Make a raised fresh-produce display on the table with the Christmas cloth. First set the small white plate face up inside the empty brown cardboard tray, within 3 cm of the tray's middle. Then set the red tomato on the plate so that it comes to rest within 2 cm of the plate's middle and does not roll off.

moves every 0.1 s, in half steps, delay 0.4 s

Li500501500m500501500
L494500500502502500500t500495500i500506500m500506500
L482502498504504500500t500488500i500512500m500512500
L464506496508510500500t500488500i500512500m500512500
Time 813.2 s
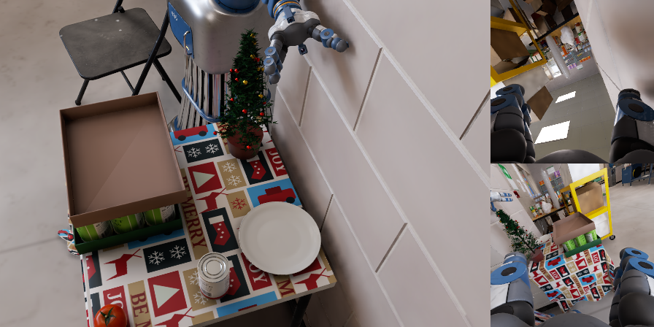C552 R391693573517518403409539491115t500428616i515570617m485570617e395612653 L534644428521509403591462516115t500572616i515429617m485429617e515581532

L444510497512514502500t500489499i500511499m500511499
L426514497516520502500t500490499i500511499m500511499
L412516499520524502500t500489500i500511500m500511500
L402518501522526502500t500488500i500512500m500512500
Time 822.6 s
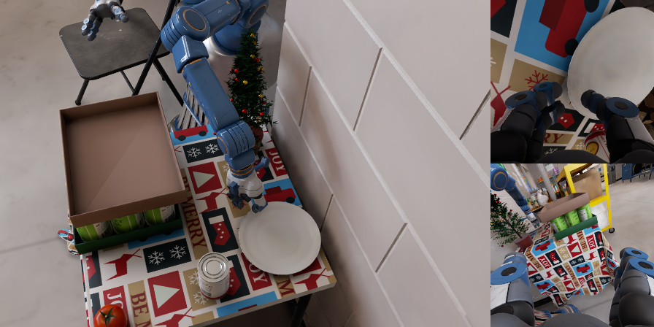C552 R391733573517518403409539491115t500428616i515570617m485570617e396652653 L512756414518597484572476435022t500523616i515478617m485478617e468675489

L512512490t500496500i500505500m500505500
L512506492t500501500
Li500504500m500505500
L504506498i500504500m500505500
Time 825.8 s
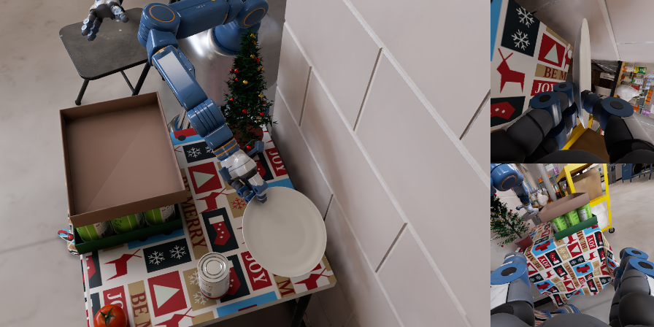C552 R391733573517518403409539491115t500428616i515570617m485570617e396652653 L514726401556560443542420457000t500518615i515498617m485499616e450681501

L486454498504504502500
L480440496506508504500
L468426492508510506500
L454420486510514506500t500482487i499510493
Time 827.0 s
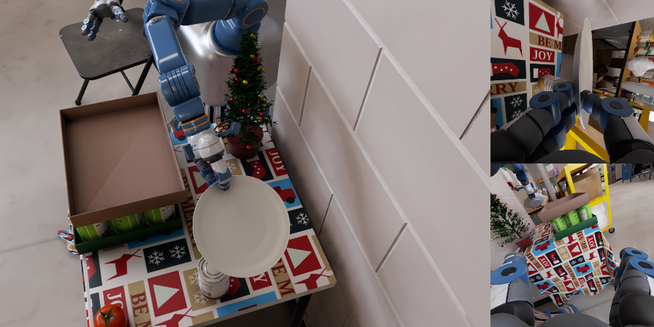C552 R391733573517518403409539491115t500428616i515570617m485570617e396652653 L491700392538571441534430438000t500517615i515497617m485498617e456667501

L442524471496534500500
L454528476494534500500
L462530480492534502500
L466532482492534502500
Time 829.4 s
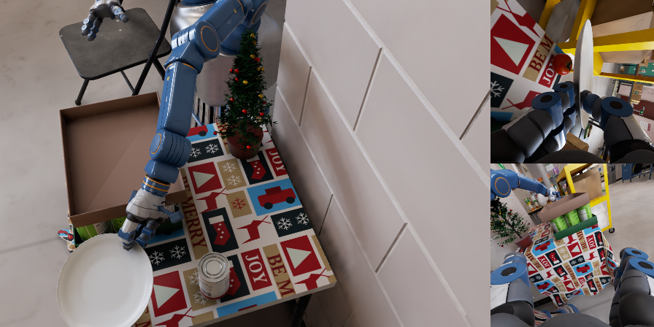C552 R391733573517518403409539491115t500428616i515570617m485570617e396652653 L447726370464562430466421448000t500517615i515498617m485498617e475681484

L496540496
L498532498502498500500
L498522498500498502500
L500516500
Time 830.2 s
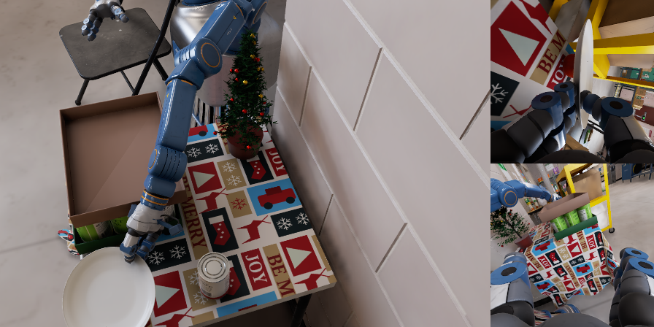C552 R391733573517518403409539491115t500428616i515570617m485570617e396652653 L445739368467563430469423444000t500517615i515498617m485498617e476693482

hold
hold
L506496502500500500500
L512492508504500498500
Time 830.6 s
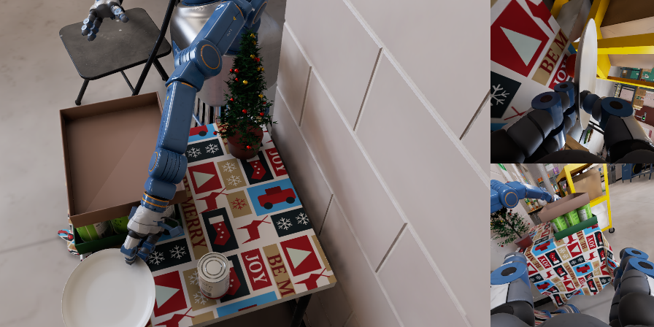C552 R391733573517518403409539491115t500428616i515570617m485570617e396652653 L445740368467564430469423444000t500517615i515498617m485497617e476694482

L518484514506500496500i499505497m501505497
L522480520508500496500
L526478526510500496500
L532478528512500496500
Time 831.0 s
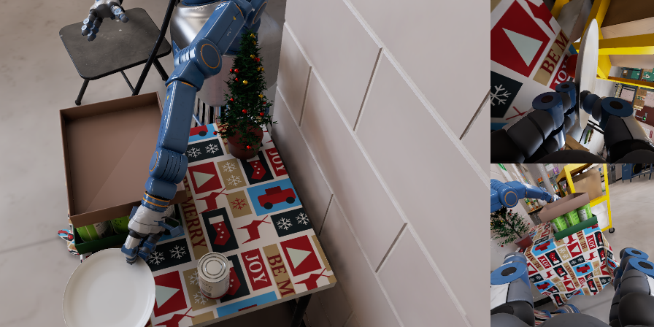C552 R391733573517518403409539491115t500428616i515570617m485570617e396652653 L447740369468565431468424443000t500517615i516498616m485497617e476692482

L534476528514500494500
L534476528514500494500
L534474528512498494500
L534474526514498494500
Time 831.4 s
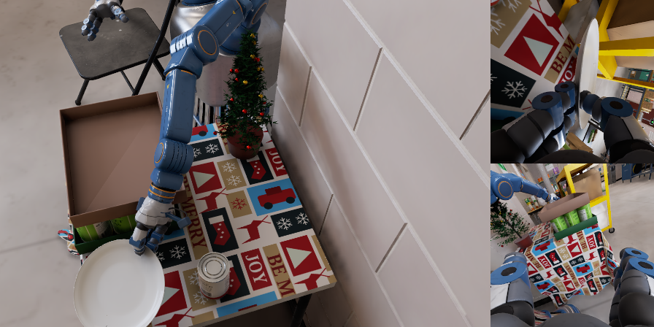C552 R391733573517518403409539491115t500428616i515570617m485570617e396652653 L451737373470570436466429438000t500517615i516498617m485497617e474684484

L532476526514500494500
L532478524514500492500
L530478526514500492500
L530478524514500494500
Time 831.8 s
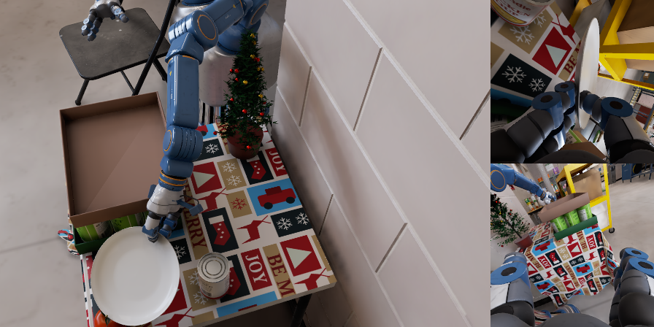C552 R391733573517518403409539491115t500428616i515570617m485570617e396652653 L459731379474578443463437431000t500517614i516498617m485497617e474676486

L528484522514500496500
L526488518510500496500
L518492514506500498500
L512496512504500498500
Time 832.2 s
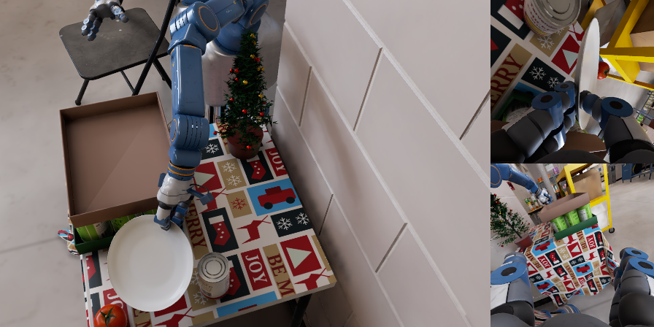C552 R391733573517518403409539491115t500428616i515570617m485570617e396652653 L466727385478585452460448425000t500517614i516498617m485497617e475671487

L508500506
hold
hold
hold
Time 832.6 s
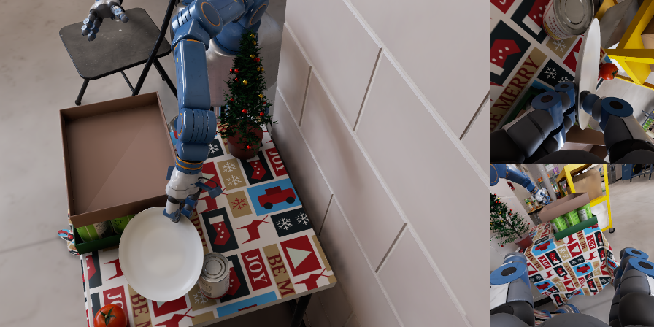C552 R391733573517518403409539491115t500428616i515570617m485570617e396652653 L470725388481589459459454421000t500517614i516498617m485497617e476669488

L500488500
L498476498496498502500
L496460494494494502500
L496446492494492502500
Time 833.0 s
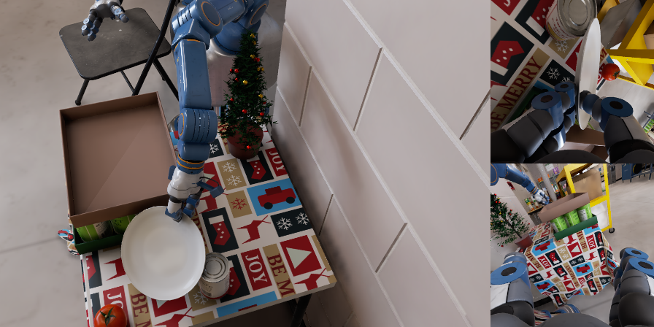C552 R391733573517518403409539491115t500428616i515570617m485570617e396652653 L471725389481589459459455421000t500517614i516498617m485497617e477668488

L496432492494490504500
L498422492492488506500i498505498
L496416494492482508500
L498414496492478510500
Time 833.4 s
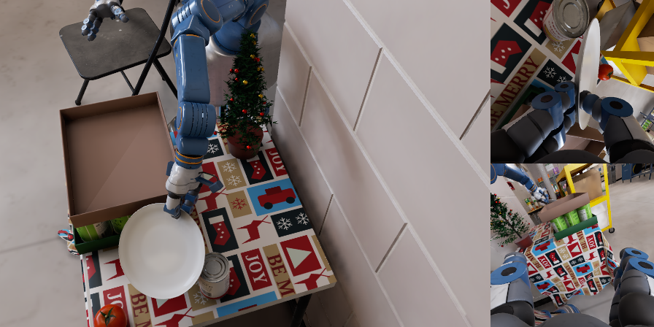C552 R391733573517518403409539491115t500428616i515570617m485570617e396652653 L470719388482588457461453421000t500517614i516498617m485497617e476667489

L498416498494476512500
L500418498494472514500
L500428500496468516500
L500440502498468518500
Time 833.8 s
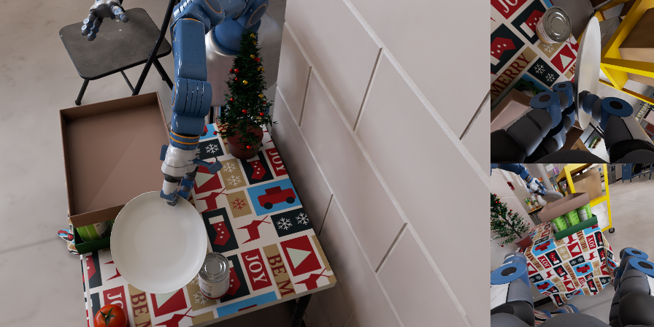C552 R391733573517518403409539491115t500428616i515570617m485570617e396652653 L470702386483585450473448419000t500516614i515497617m485497617e478662490

L502456502500468520500
L502470502500466522500
L500484502504460530500
L500494500508450538500i498507496
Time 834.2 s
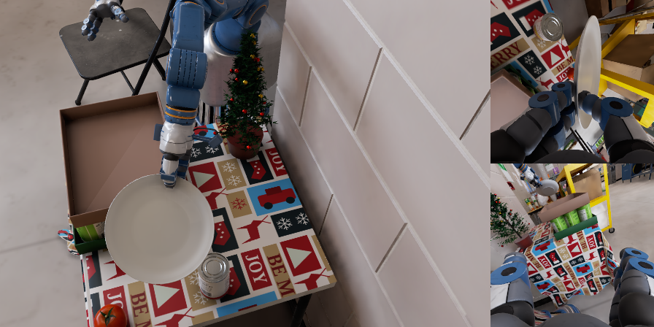C552 R391733573517518403409539491115t500428616i515570617m485570617e396652653 L469686386486582445497444417000t500516614i515496618m485497617e479659492

L502500498510436544500
L500500500511426552500
L500496502513420558500
L502496500513416560500
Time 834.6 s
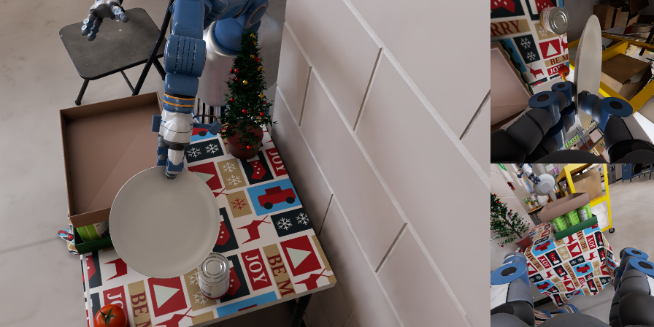C552 R391733573517518403409540491115t500428616i515570617m485570617e396652653 L469681387486581443532449420000t500516614i515496618m485497617e480657492

L504498498515414560500
L500500500515414562500
L500498502515412562500
L498498502515412562500i498508495
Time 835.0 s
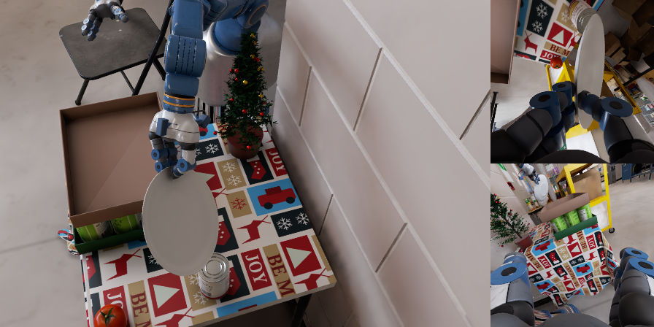C552 R391733573517518403409539491115t500428616i515570617m485570617e396652653 L469681387486581443585480451000t500516614i515496618m485497617e479658492

L500498500513416558500
L500498500513422556500
L502496500513430550500
L502498500510438544500
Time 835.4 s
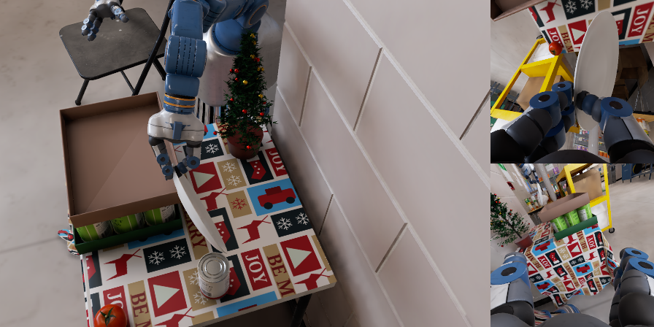C552 R391733573517518403409539491115t500428616i515570617m485570617e396652653 L469681387486581443595526514000t500515613i515496618m485497617e479659492

L502500500508450534500
L500498502506462526500
L500498502504476516500
L500498502502488508500
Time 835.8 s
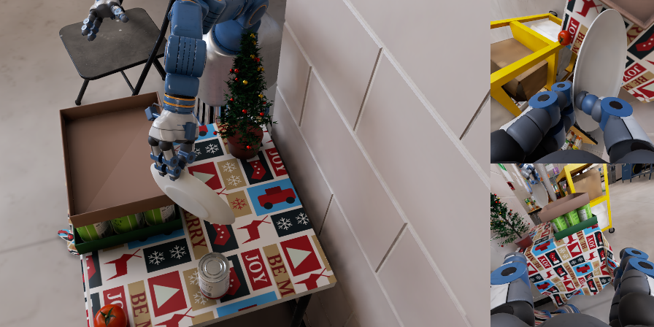C552 R391733573517518403409539491115t500428616i515570617m485570617e396652653 L470681386486581443556554563000t500515613i515496618m485497617e478660491

hold
Li499510494m501505497
hold
hold
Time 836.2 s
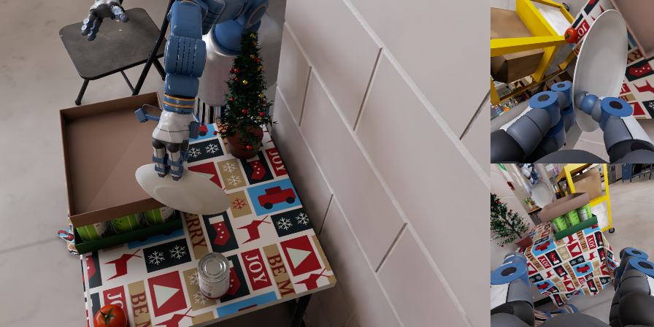C552 R391733573517518403409539491115t500428616i515570617m485570617e396652653 L469681387487581443529558576000t500515613i515495618m485497617e478660491

L498496496498500502500
L494496490494500502500
L490498484490502502500
L484498476486502504500
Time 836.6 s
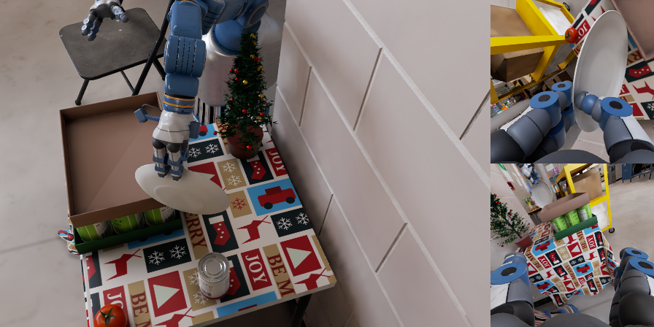C552 R391733573517518403409539491115t500428616i515570617m485570617e396652653 L470681387487581443528558576000t500515613i515496618m485497617e478660491

L478498466482502506500
L474502460478502506500
L470506456474502508500
L465508452472504508500
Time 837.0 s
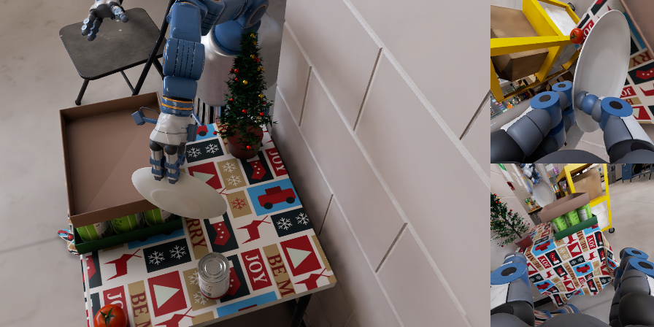C552 R391733573517518403409539491115t500428616i515570617m485570617e396652653 L468681384485578439527563573000t500515613i515496618m485497617e478661491

L465510450470504508500
L463514452470504510500
L460516456468504512500
L458518458466504512500
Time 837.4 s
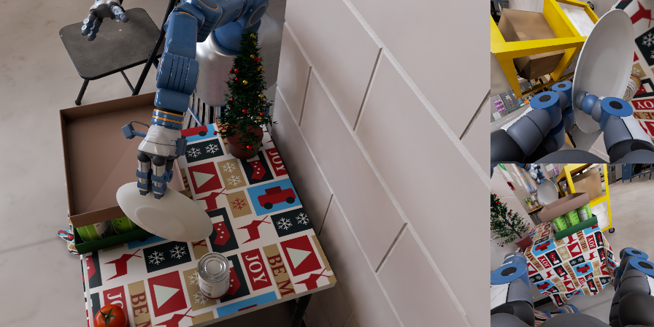C552 R391733573517518403409539491115t500428616i515570617m485570617e396652653 L461682375479565427524576561000t500515613i515496618m485496617e476664490

L462522462468504512500
L464524468468506512500
L466524476468506512500
L470524484472504512500
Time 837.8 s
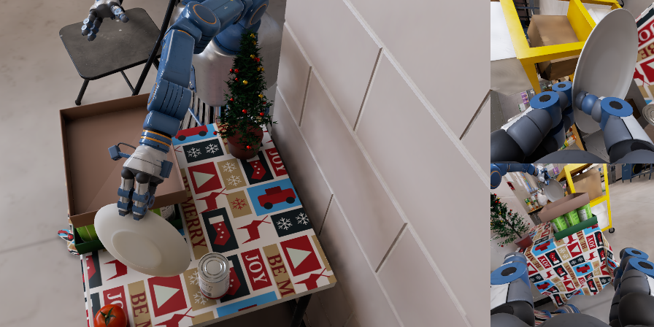C552 R391733573517518403409539491115t500428616i515570617m485570617e396652653 L452686363472542414519591538000t500515613i515496618m485496618e475673487

L474524490476502510500
L480522492478502508500e500534492
L482522496482502508500
L486518498484502506500
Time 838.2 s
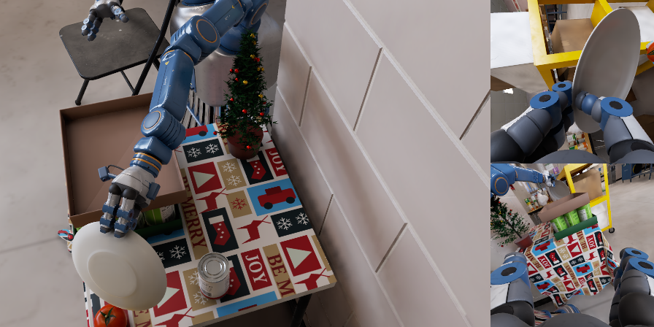C552 R391733573517518403409539491115t500428616i515570617m485570617e396652653 L444692358466519408511598517000t500515613i515496618m485496618e475680484

L488514502486502504500
L494508502490502504500t500483487i498511494m501508496
L496502502494502504500
L500498500496500502500
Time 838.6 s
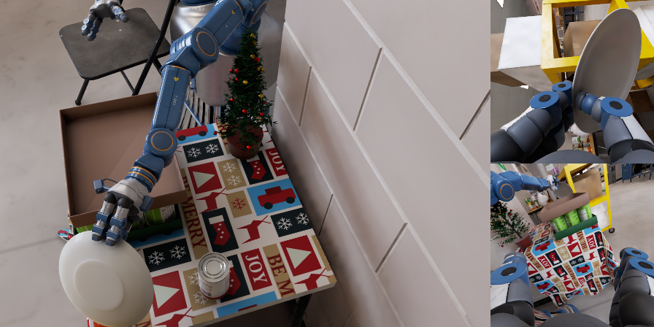C552 R391733573517518403409539491115t500428616i515570617m485570617e395652653 L440697357464507407506600505000t500515613i515496618m485496618e474686484

hold
hold
hold
hold
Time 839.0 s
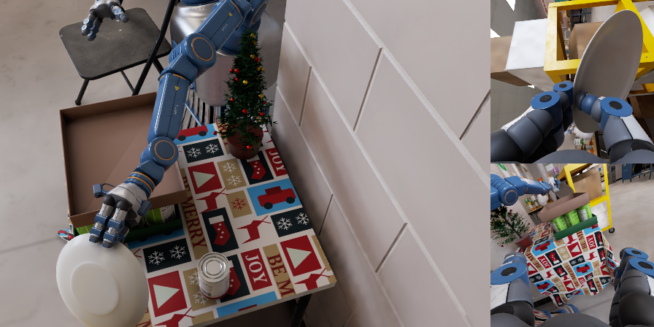C552 R391733573517518403409539491115t500428616i515570617m485570617e395652653 L439699357463500407503600499000t500514613i516496618m485495618e473691484

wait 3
L498506500m501510494
L494520500498500500500
L494536500
L494546500
L496550502
L502548502502500498500
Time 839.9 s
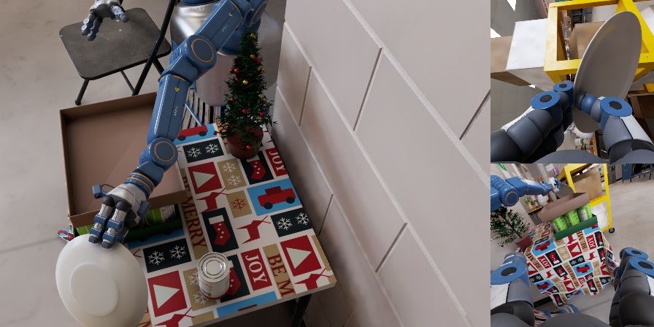C552 R391733573517518403409539491115t500428616i515570617m485570617e395652653 L438700357463500407503600499000t500514613i516496618m485495618e473692483

L504540502508500496500
L502534504514500496500
L502530504516500494500
L502526504514502492500
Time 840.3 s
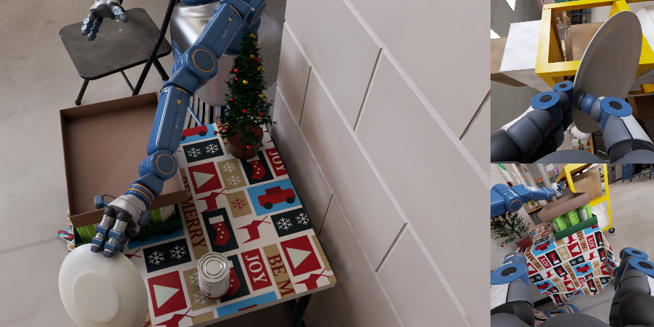C552 R391733573517518403409539491115t500428616i515570617m485570617e395652653 L437711357463500407504600499000t500514613i516496618m485495618e474699483

L502524504514502490500
L502520504514500488500
L504514506514500488500
L504510508514502488500
